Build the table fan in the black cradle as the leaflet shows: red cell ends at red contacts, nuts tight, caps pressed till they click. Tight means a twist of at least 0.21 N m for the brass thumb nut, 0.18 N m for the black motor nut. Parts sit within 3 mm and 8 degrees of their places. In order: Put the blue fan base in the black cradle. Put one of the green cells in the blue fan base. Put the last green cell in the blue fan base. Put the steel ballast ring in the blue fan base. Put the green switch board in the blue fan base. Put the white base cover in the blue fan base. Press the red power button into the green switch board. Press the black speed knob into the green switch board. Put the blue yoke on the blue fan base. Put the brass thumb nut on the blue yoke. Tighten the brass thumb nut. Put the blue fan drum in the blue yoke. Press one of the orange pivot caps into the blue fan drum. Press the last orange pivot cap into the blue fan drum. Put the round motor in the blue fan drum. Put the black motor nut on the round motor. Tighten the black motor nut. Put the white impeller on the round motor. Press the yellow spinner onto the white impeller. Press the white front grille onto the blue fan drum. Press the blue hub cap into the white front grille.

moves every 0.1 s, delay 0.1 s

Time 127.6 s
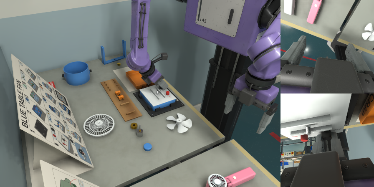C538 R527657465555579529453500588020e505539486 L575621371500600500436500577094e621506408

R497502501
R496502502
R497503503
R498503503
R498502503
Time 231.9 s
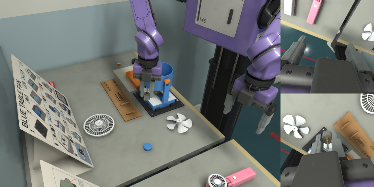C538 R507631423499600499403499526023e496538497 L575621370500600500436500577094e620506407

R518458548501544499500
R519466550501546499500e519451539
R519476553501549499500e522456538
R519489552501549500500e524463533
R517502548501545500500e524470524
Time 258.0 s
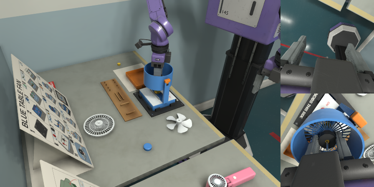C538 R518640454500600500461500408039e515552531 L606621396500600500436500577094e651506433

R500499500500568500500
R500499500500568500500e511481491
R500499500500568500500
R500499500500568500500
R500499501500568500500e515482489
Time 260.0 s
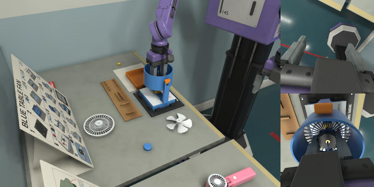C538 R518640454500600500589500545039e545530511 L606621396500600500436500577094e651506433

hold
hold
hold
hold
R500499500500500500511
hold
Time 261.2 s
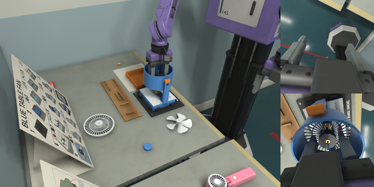C538 R518640454500600500589500546050e545530511 L606621396500600500436500577094e651506433

R500500501500442500500
R500500500500436500500
R499500500500433500500e476508516
R500500500500432500500
R500499500500432500500
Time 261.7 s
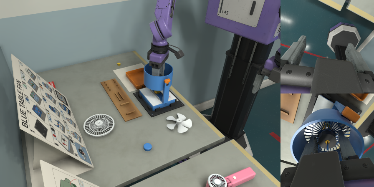C538 R518641454500600500522500598050e535533517 L606621396500600500436500577094e651506433

R500500500500432500500e477512515
R500500500500433500500
R500500500500433500500e477516515
R500500500500433500500
R499500500500432500500
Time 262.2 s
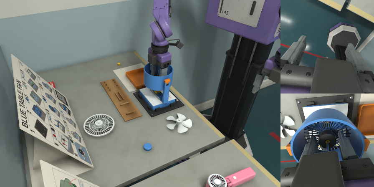C538 R518640454500600500430500571050e525538523 L606621396500600500436500577094e651506433

R499500500500432500500e482519513
R500500500500432500500
R500500500500432500500
R500500500500432501500e486519511
R500500500500432501500
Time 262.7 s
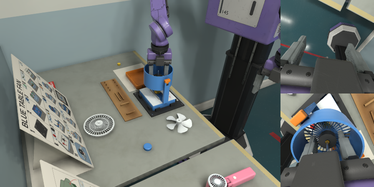C538 R518640454500600500402500478050e519546528 L606621396500600500436500577094e651506433

R500500500500433500500
R500500500500433500500e490519509
R500500500500432500500
R500500501500432501500e491520508
R500500500500432501500
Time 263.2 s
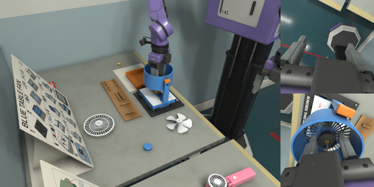C538 R518640454500600500465500406050e514554532 L606621396500600500436500577094e651506433

R500500500500433500500
R500500500500439500500e495516505
R500500500500447500500
R500500500500464500500
R500500500500481500500
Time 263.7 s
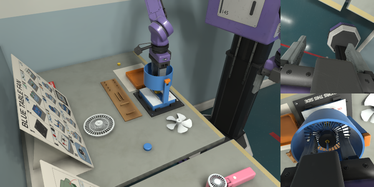C538 R518640454500600500552500414050e512560534 L606621396500600500436500577094e651506433

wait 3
R500500500500500500460
R500500500500500500460
R500500500500500500460
hold
hold
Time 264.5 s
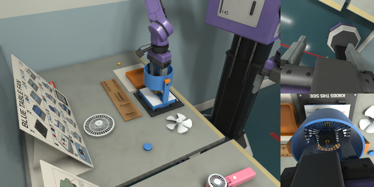C538 R518640454500600500560500420050e512561534 L606621396500600500436500577094e651506433

hold
R500499501500500500490
R500499501500500500490
R500499500500501500490
R500499500500513500500e500500500
R500499500500529500500
R500499501500546500500
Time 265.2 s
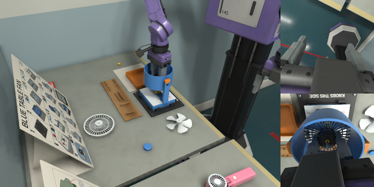C538 R518640454500600500554500416039e512560534 L606621396500600500436500577094e651506433

R501499500500558500500e505484495
R501499500500564500500
R501499500500567500500e507483493
R500499501500568500500
R500499501500568500500e508483493
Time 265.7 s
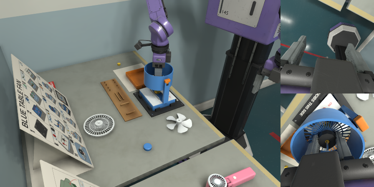C538 R518640454500600500471500404039e515553531 L606621396500600500436500577094e651506433

R500499501500568500500
R500499500500568500500
R500499500500568500500e511482490
R500499500500568500500
R500499500500568500500
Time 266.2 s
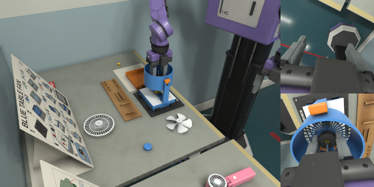C538 R518641454500600500407500464039e518547528 L606621396500600500436500577094e651506433

R500500500500568500500e515482489
R500499500500568500500
R500499500500568500500
R499499500500568500500e519484488
R499499500500568500500
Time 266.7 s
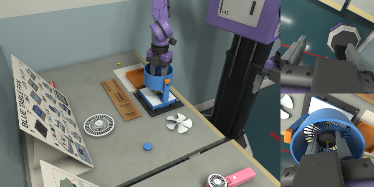C538 R519641454500600500426500567039e527538522 L606621396500600500436500577094e651506433

R500499500500568500500
R500499500500568500500e521487487
R500500500500568501500
R499500501500568501500
R499499501500568501500
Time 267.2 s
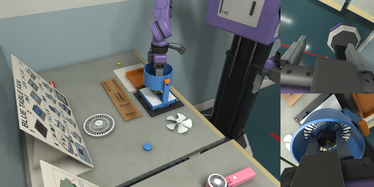C538 R518641454500600500516500599039e536532516 L606621396500600500436500577094e651506433

R500499501500567500500e522493487
R500499501500561500500
R500499501500552500500
R499499501500536500500
hold
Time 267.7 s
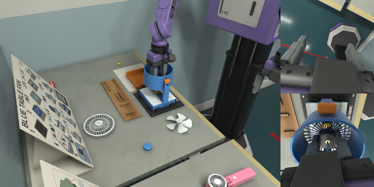C538 R518641454500600500587500549039e545530511 L606621396500600500436500577094e651506433

hold
hold
hold
R500500501500500501511
hold
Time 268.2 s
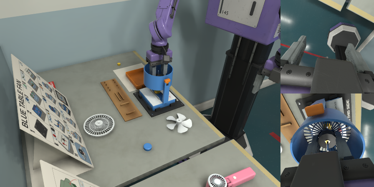C538 R518641454500600500592500539040e545530511 L606621396500600500436500577094e652506433

R501500500500499500500
R500500500501487500500
R500500500501471500500
R500500500500454500500e482503510
R500500500500442500500
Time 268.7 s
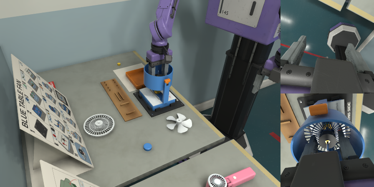C538 R518641454500600500583500556050e543530512 L606621396500600500436500577094e651506433

R500500500500435500500
R500500500500433500500e476508515
R500500500500432500500
R500499500500432500500
R500500500500432500500e476514515
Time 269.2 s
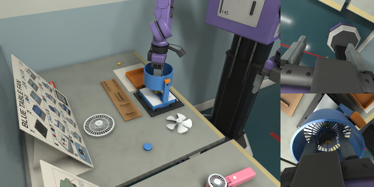C538 R518641454500600500502500600050e533534518 L606621396500600500436500577094e651506433

R500500500500433500500
R500500500500433500500
R499500500500433500500e480517513
R500499500501432500500
R500500500501432500500e482519513
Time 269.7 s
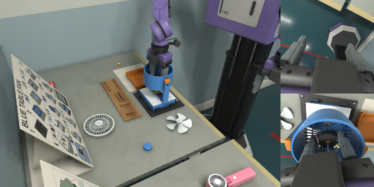C538 R518641454500600500417500556050e524540524 L606621396500600500436500577094e651506433

R500500500500432500500
R499500500500432500500
R500500500500432500500e486519511
R500500501500433500500
R500500501500433500500e488520510
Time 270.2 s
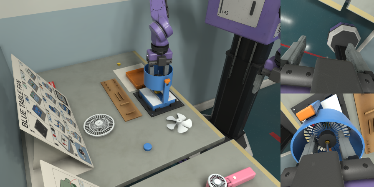C538 R518641454500600500409500459050e517548529 L606621396500600500436500577094e651506433

R500500500500433500500
R500500500500432500500e491519508
R500500500500432500500
R500500500500432500500e492521507
R500500500500433500500
